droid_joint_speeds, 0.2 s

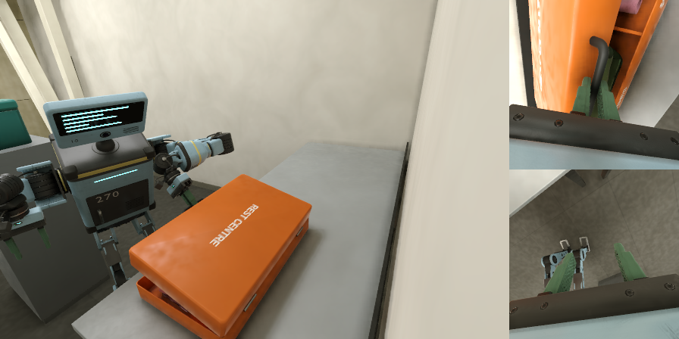R joints 137 68 -86 125 -73 102 58, 394 -309 205, 0 0 -100, 1 -100 0, 59. L joints 131 41 -92 132 59 -101 14, 499 182 187, 64 20 -74, -71 -22 -67, 12. Torso joints 361. Base. Camera 1321 -164 678, -72 58 -39, 65 76 -7

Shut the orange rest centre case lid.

[0.00, 0.00, 0.00, 0.00, 0.00, 0.00, 0.00, 0.47, -0.08, -0.02, -0.05, 0.04, -0.06, -0.02, 0.08, 0.92, 0.000, 0.000, 0.000, 0.00]
